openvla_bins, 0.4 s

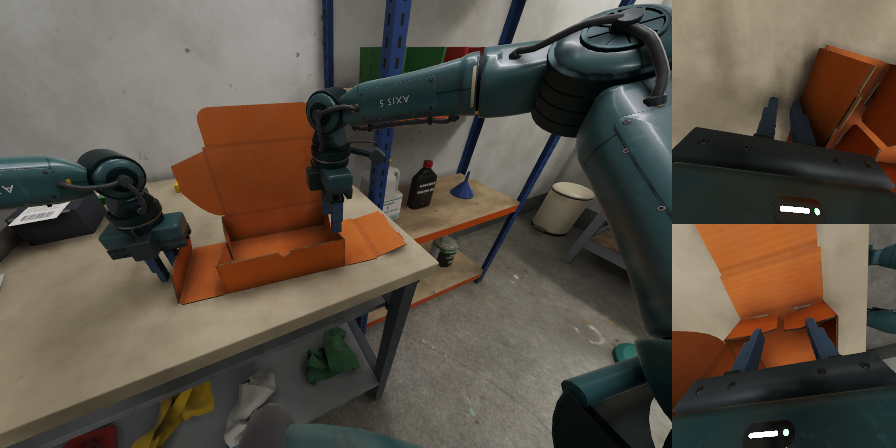R -9 -14 500, 0 80 60, 29 57 -77, 58. L -321 95 463, -1 80 60, 95 -18 25, 19. Base. Camera 1214, 0 -81 -59

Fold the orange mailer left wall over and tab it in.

128 128 128 128 128 128 140 135 109 116 128 128 128 46 128 128 128
